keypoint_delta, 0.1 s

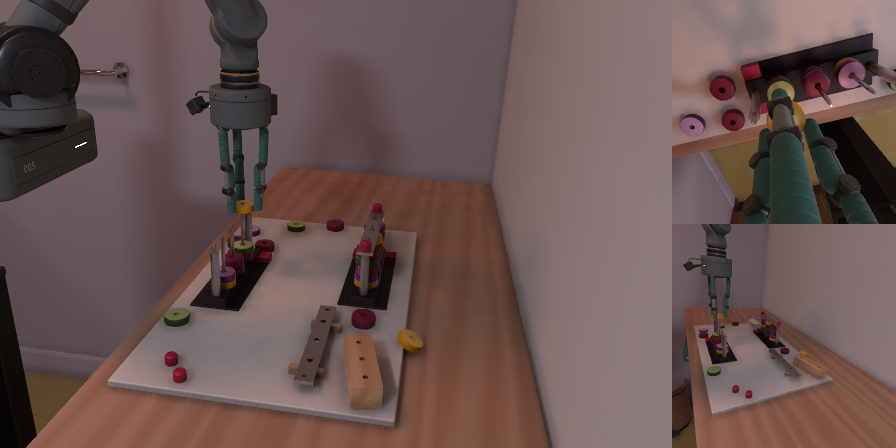R -151 360 979, 0 100 0, 34 0 -94, 37. Base. Camera 504, 1 38 93, 100 -3 0

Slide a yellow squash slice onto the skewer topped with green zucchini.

R497515501502500496498500505 B500500500
